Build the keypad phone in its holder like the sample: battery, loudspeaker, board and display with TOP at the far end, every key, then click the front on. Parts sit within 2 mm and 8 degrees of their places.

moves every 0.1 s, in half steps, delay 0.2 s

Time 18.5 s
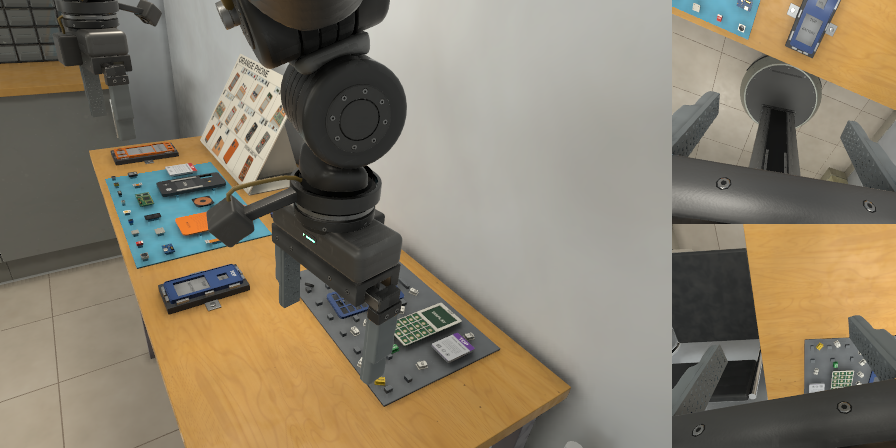C531 R504577325500600500435500576110e495477270 L426556403500600500565500424110e379465441

hold
B505500500
B516500500
B532500500
B545500500
B555500500
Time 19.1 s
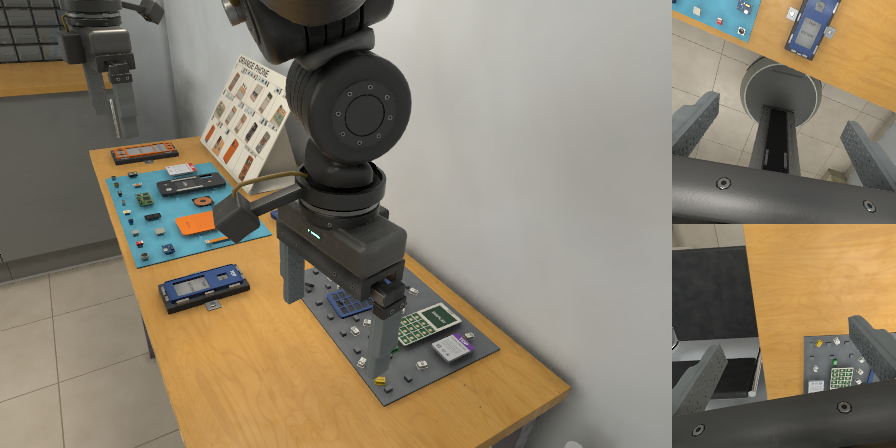C531 R505576325500600501435500576110e497477272 L427556404501600500565500424110e380465443

B558500500
B558500500
B549500500
B537500500
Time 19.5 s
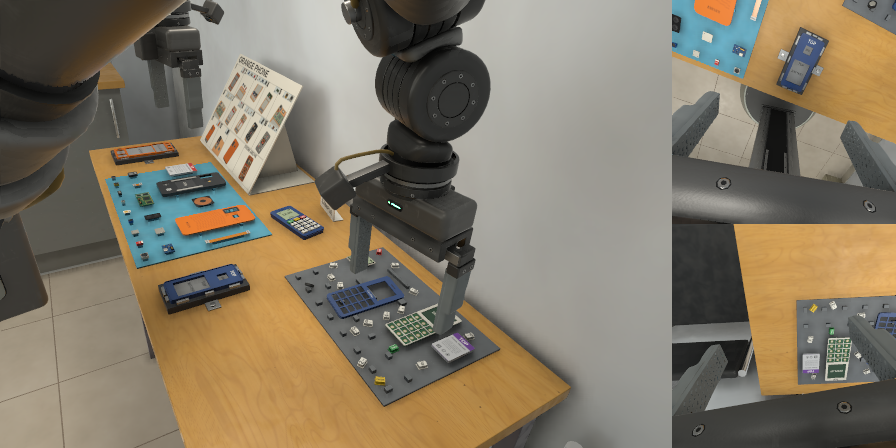C531 R525577342500600500435500576110e513477286 L447557421500600500565500424110e397465456

B522500500
hold
hold
hold
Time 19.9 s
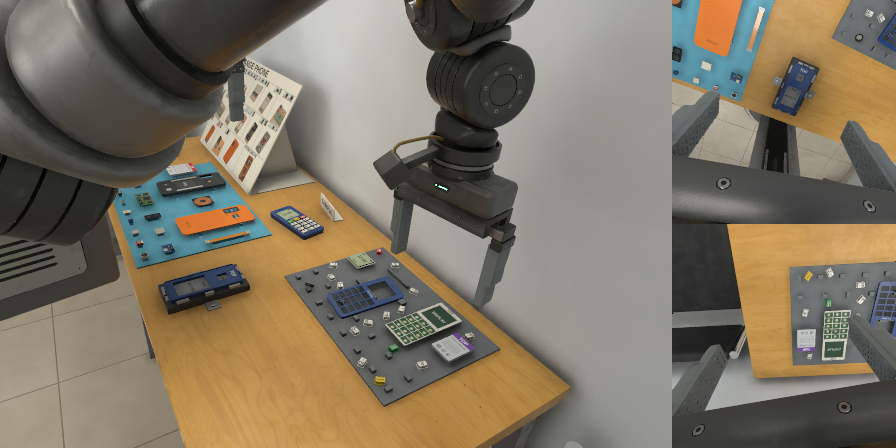C531 R536577351500600500435500576110e525477296 L457557430500600499565500424110e409465467

hold
hold
hold
hold
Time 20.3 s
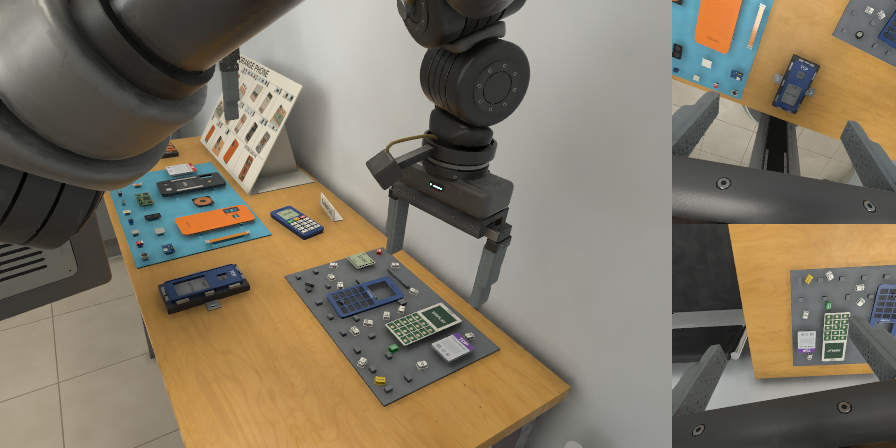C531 R534577350500600500435500576110e525477296 L456556428501600500565500424110e409465467

hold
hold
hold
hold
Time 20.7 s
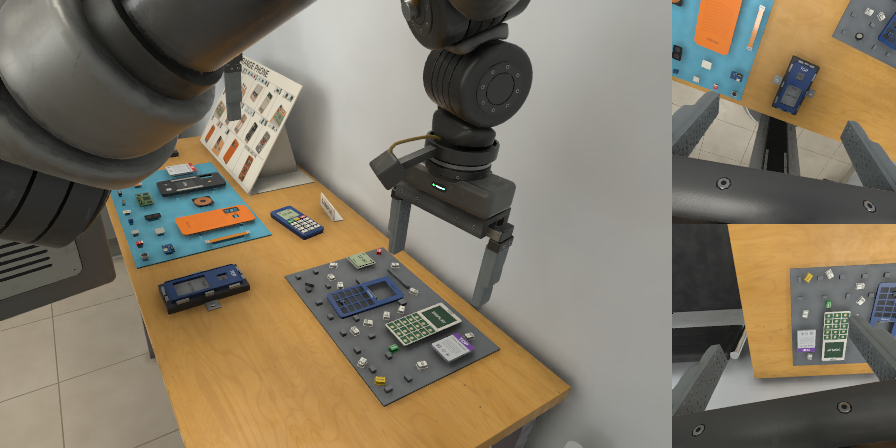C531 R534577350500600500435500576110e525477296 L456556429500600500565500424110e409465467

E504506
E514522
E526540
E530546
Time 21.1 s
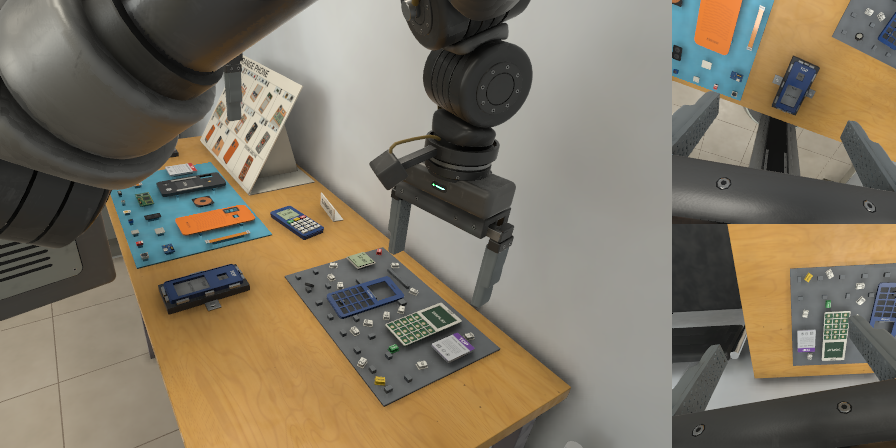C531 R535577351500600500435500576110e525477296 L456556429500600500565500424110e409465467

E523535
hold
hold
hold
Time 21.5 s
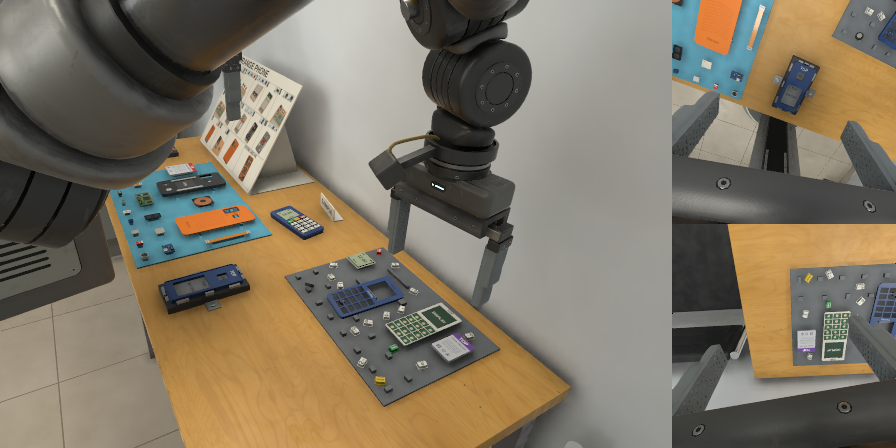C531 R534577350500600500435500576110e525477296 L456556429500600500565500424110e409465467

hold
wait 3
R501498498
R505498494501502498500
R512496486
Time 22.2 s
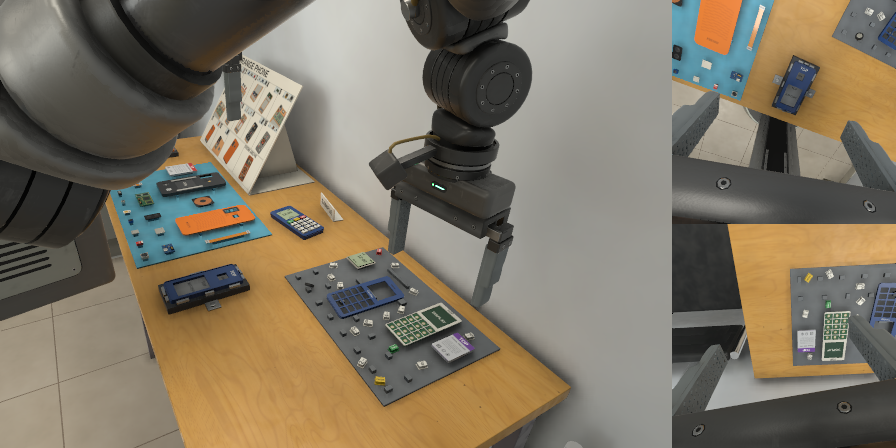C531 R534577350500600500435500576110e525477296 L456556429500600500565500424110e409465467

R517494480504504497500
R523490473504506497500e489498465
R529490465506508496500e483498458
R532490458506508496500e482502451
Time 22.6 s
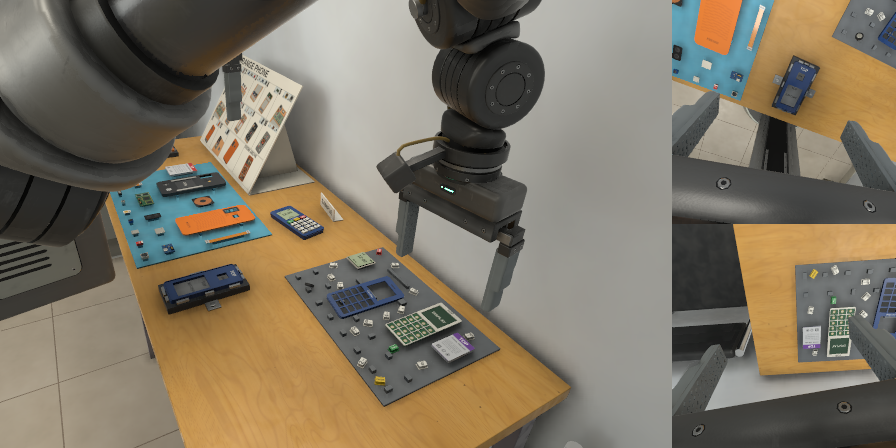C531 R537576348501600502437499577110e525478293 L456556429500600500565500424110e409465467

R533490452506508496500e481508441
R534492446506510496500e481514436
R533496440509510496500e477518430
R532502438511510496500e475526425
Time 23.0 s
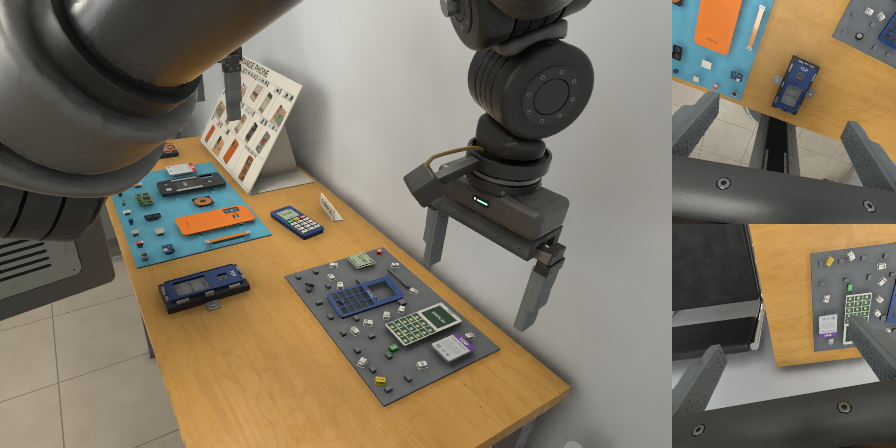C531 R543574339503600506441497581110e521479283 L456556429500600500565500424110e409465467

R528508436512508499500e475534425
R523516438513508500500e475544425
R518524442515506501500e476552427
R514534446514506503500
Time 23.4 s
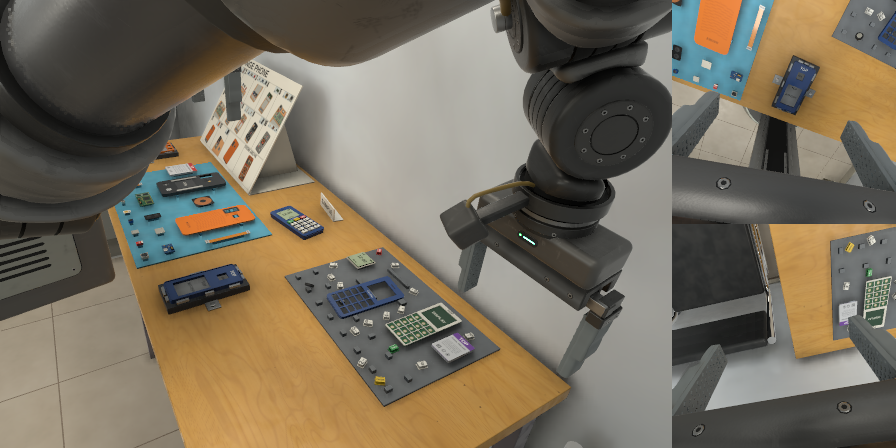C531 R549575327505599514446491584110e517484268 L456556429500600500565500424110e409465467

R508544453516502504500
R504554466516500504500
R498562481517496506500e493586452
R494568495517492506500e500592464
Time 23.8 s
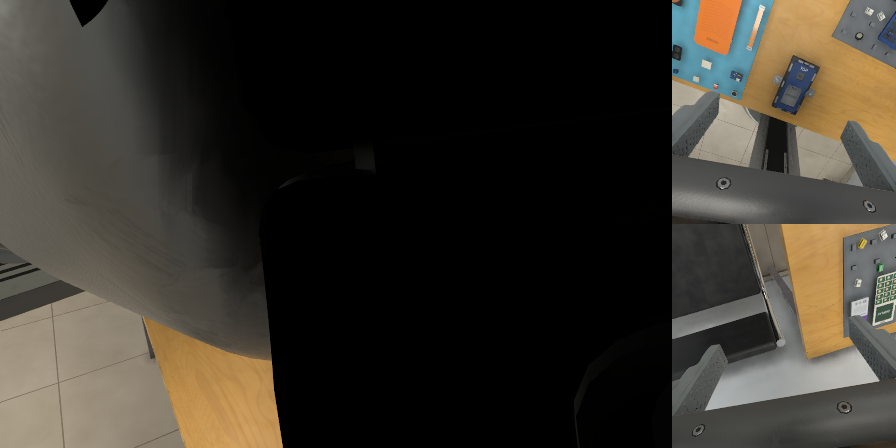C531 R552582317504597525449480584110e512496254 L456556429500600500565500424110e409465467

R487572512519486507500e505600473
R486574529519482507500e512600486
R481576546517476506500e524602506
R479572563516472504500e531596523
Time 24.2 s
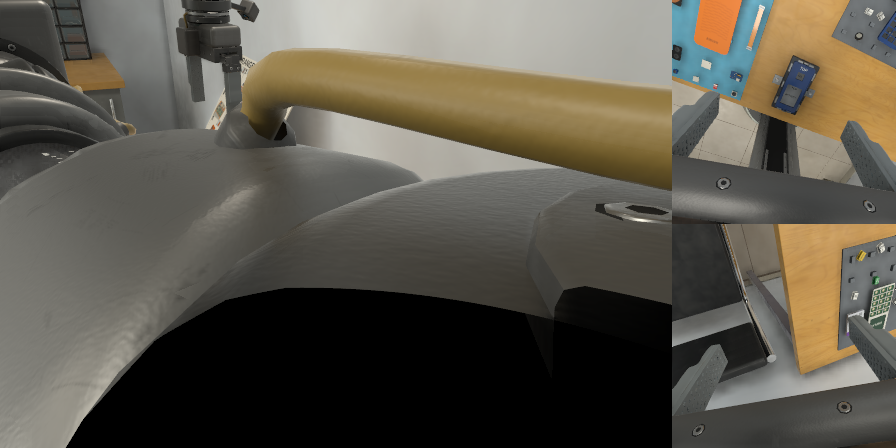C531 R550596317497593537445468577110e512514246 L456556429500600500565500424110e409465467

R477568576516468504500e538590531
R477560585515466501500e541578543
R477552594514462498500e547568558
R476542596510458494500e551554568
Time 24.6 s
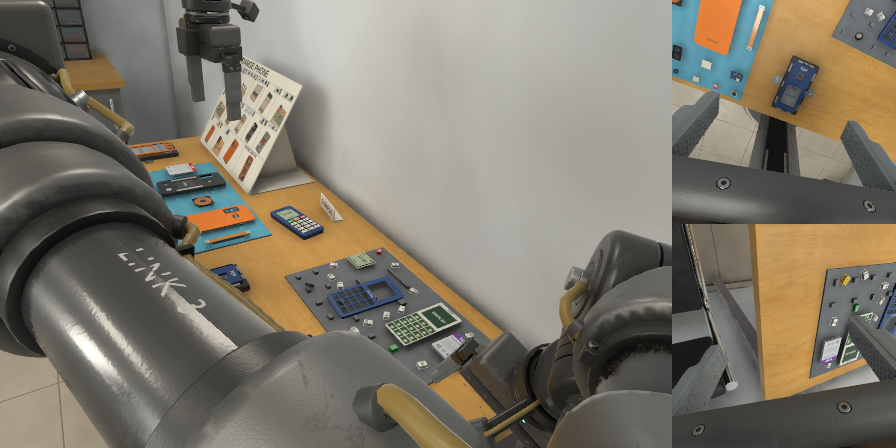C531 R546610329485588546432458560110e517533249 L456556429500600500565500424110e409465467

R476534596508456493500e554540579
R480524593505454489500e553528585
R483518590504454488500e551512589
R487512583501454485500e549498592
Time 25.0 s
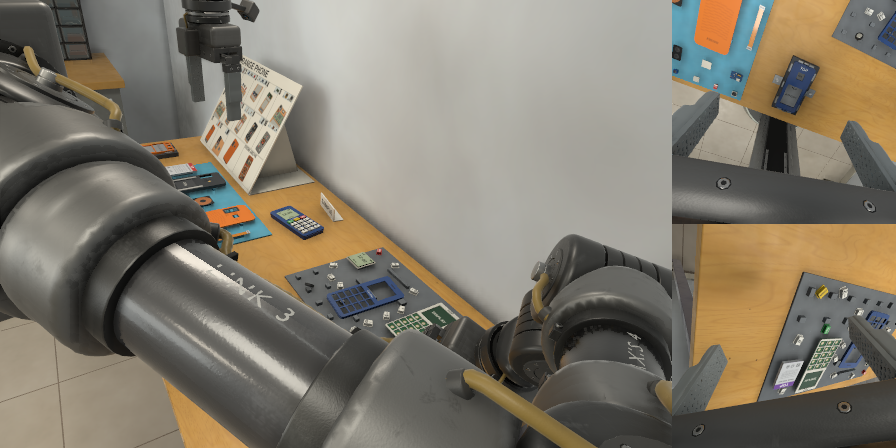C531 R542618348475585546417457534110e527545262 L456556429500600500565500424110e409465467

R491506574497454483500e543486592
R494502564496454482500e539478591
R499500555492456480500e536464592
R507496544490458479500e531454590
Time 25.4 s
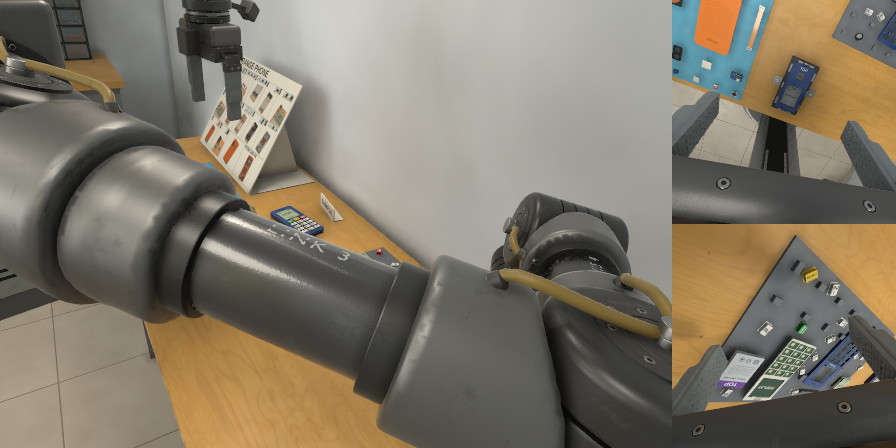C531 R539621364470588537406466505110e537546280 L456556429500600500565500424110e409465467

R513492536489460477500e526450585
R519486528488462476500e518446579
R526484520485468477500e515448573
R531478514487472478500e506444564
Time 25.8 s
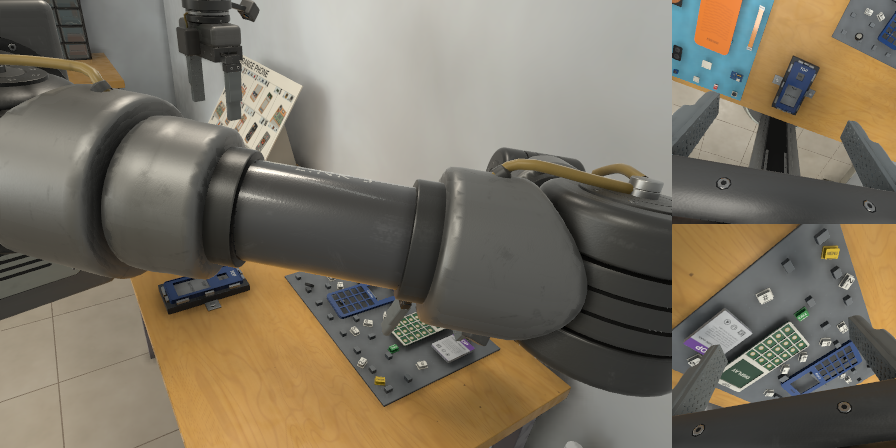C531 R541620373475594523404480479110e543537298 L456556429500600500565500424110e409465467

R534478508487474478500e502444557
R534474504488476480500e499444551
R533476501487480482500e496450547
R530474502488484483500e495454536
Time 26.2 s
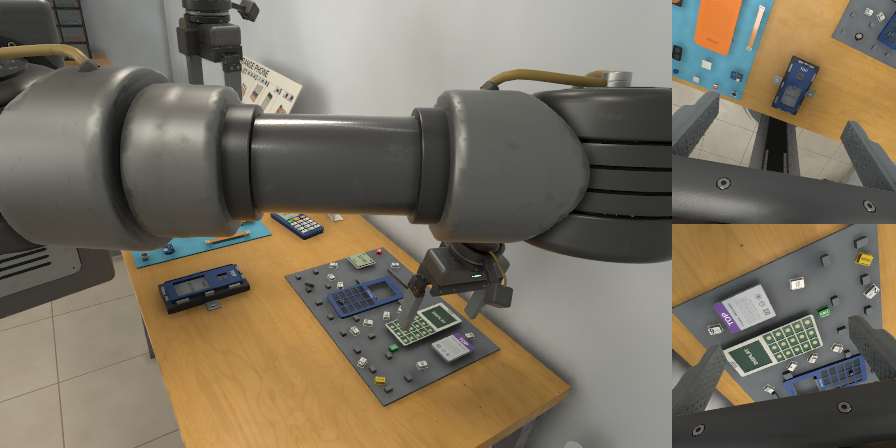C531 R547616376487599510408492462110e545526311 L456556429500600500565500424110e409465467

R527476500490486484500e495466527
R522480500492490489500e495472522
R517486497495494493500e496480516
R510490498496496495500
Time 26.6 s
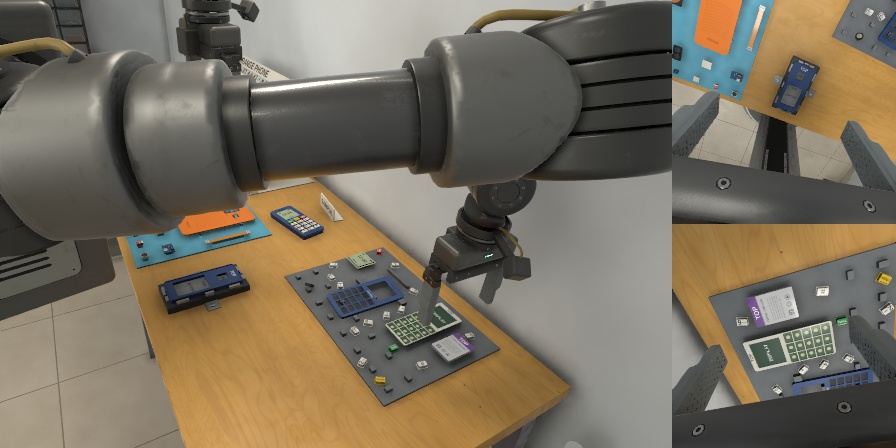C531 R553611376497600502412499452110e544518318 L456556429500600500565500424110e409465467

R505496498
hold
R500500500
hold
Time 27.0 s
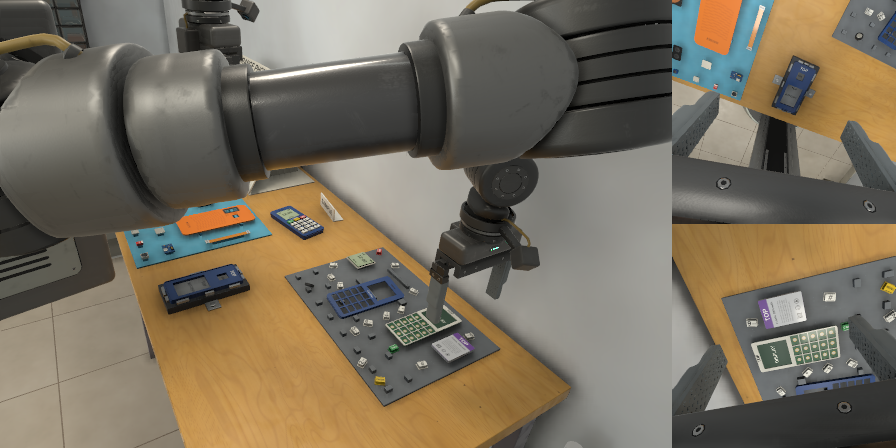C531 R555609375500600500414500450110e543515321 L456556429500600500565500424110e409465467

hold
R500510500501500498460 L489500512500496500500
R500524500501500498460 L477500527500490500500
R498542499500500500460 L462500544500484500500
R499554502 L450500558500480500500
R498560504 L435500575500478500500
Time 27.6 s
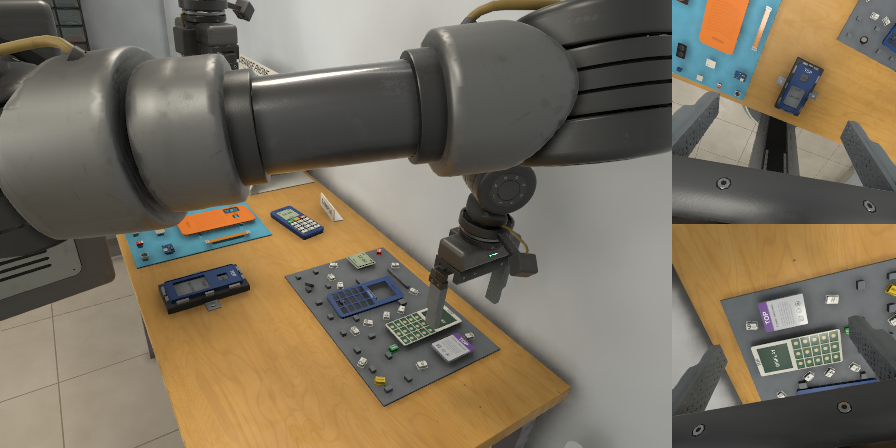C531 R555612375500600500414500450110e543516321 L454556432500600500568500427110e407465469

R499558502501500498462 L424498587500476500500e402510556
R497548501 L419498593500476500500e391514555
R498536499 L420500592500476500500e393518547
R500518500 L430500581500478500500
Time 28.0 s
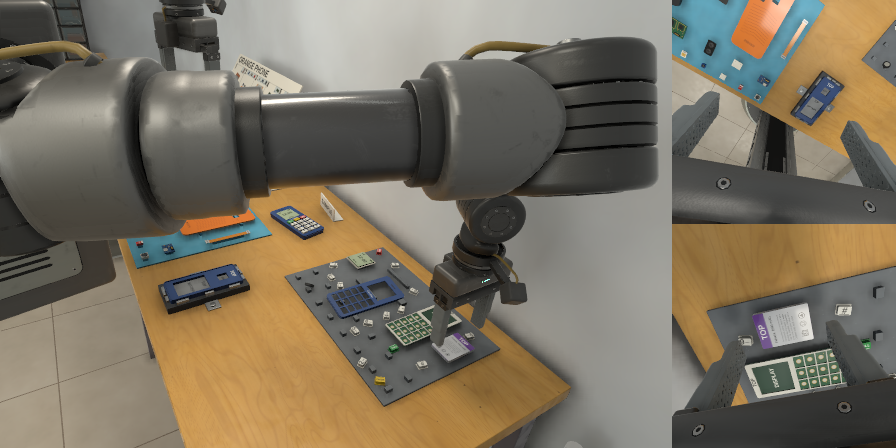C531 R555624376500600500414500450066e544523323 L441556447501600500578499438110e392467479

L441500568502478501500
R500500500 L456500552501482503500
L470500536501486503500
L486498520
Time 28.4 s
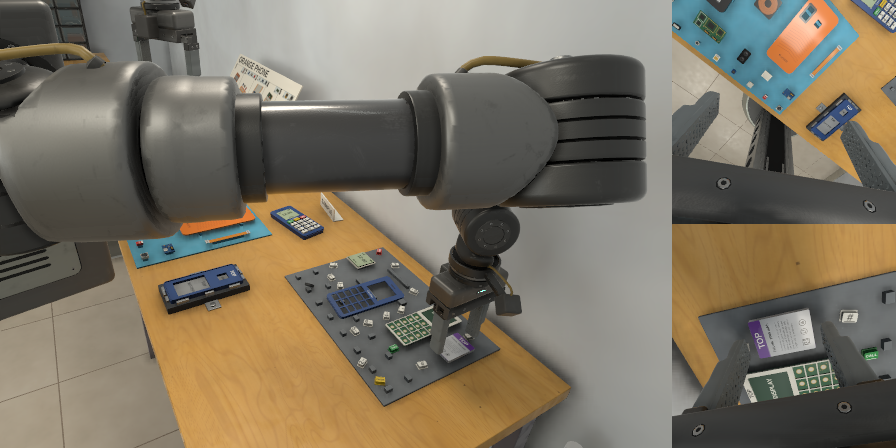C531 R555627376501600500414501450064e544526324 L428556461501600499586499449110e373471488

L495498506
hold
hold
hold
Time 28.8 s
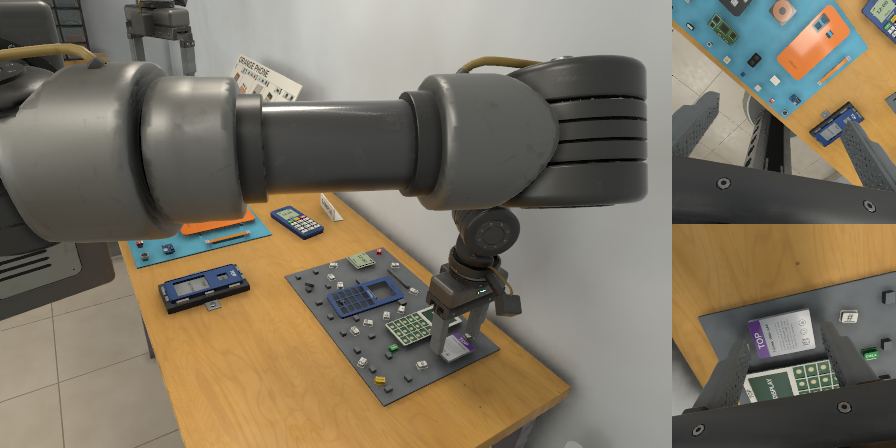C531 R555627376501600500414501450064e544526324 L424556466500600500589500455110e367473490

R502510501
R502518501
R502518501501500503500
R501510503
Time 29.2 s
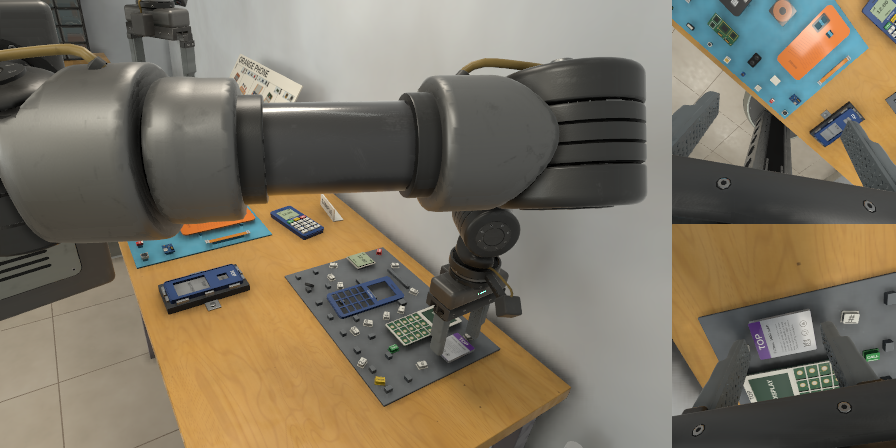C531 R555628376501600500414501450064e544527324 L424556466500600500589500455110e368473490

R500504500500500500500
R498502499500500500492
hold
R500500500500500500500
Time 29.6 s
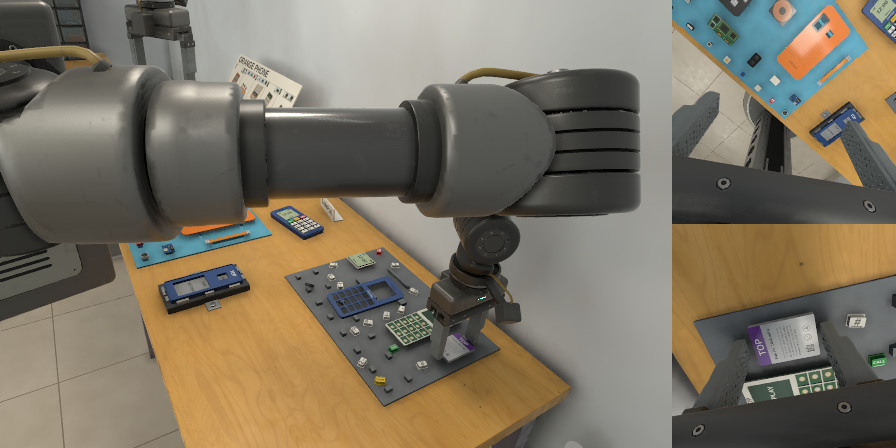C531 R555630376500600500414500450064e544529325 L425556466500600500589500455110e368473490

R500500500500500500492
hold
R500500500500500500492
R500498500
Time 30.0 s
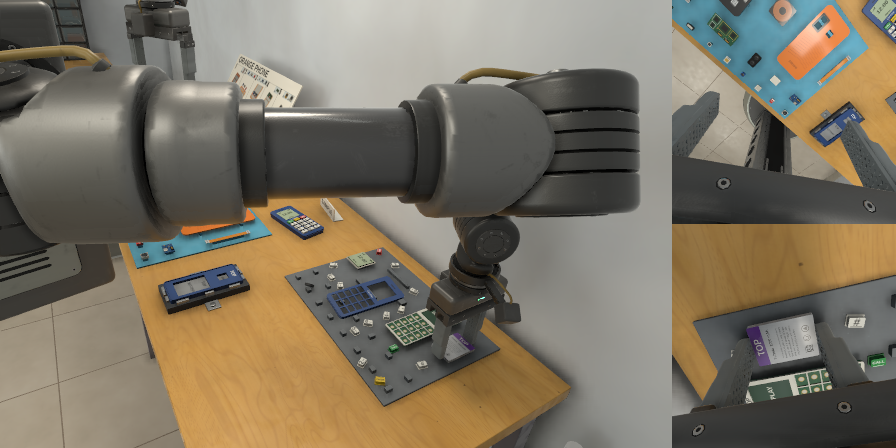C531 R555630376499600501414500450055e544529325 L424556466500600500589500455110e368473490

R500484500e499482502
R497468501
R481454506
R461452510
R437464517
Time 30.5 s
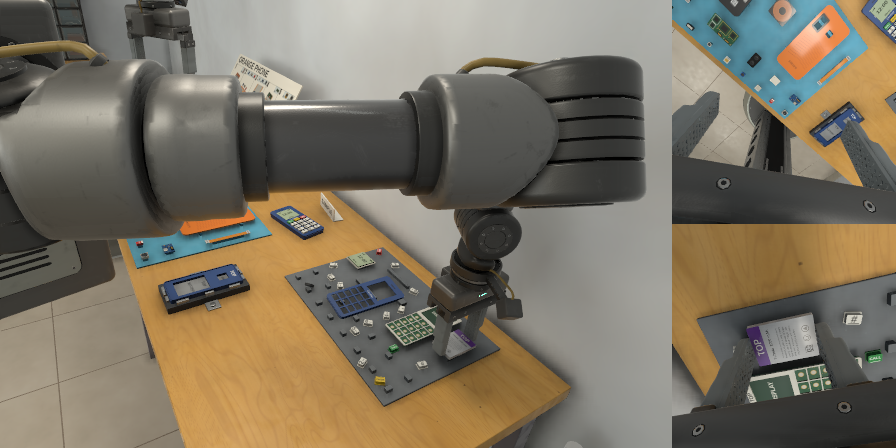C531 R555628376500600501414500450055e544526325 L425556466500600500589500455110e368472490

R415482522
R390494531
R372494536e493496550
R364492538e487494570
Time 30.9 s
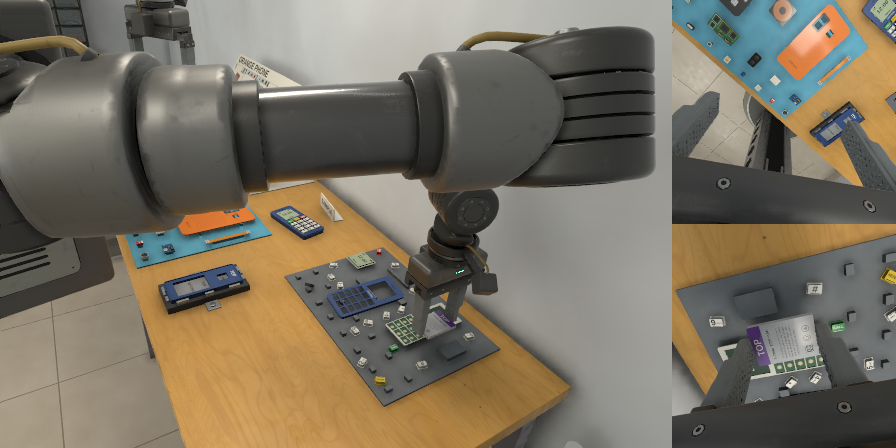C531 R544621379500600501414500450055e544522325 L424556466500600500589500455110e368473490

R360492537e483496581
R359492538e476500596
R359498538e464504610
R359500538
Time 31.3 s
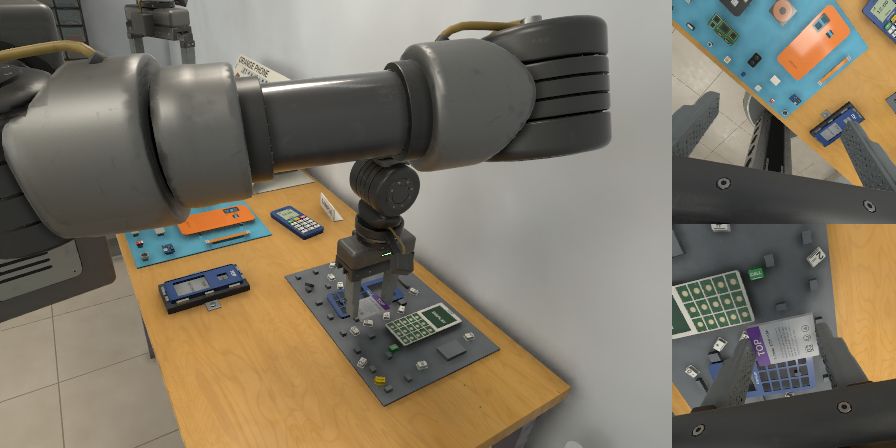C531 R518619386500600501414501450055e542521337 L424556466500600500589500455110e367473489

R362502538
R362502538
R362506538
R359506538e406510623
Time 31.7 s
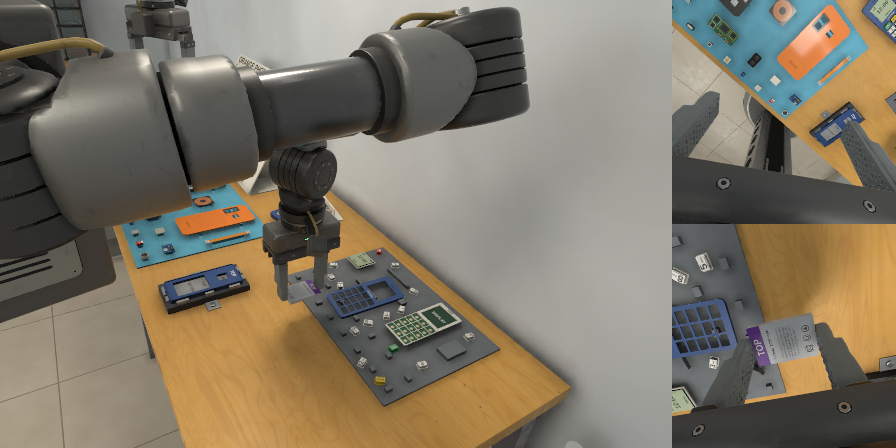C531 R490619394500600501414500449055e533523360 L425556466500600500589500455110e367473489

R366506535
R381504531
R399506527
R425518520
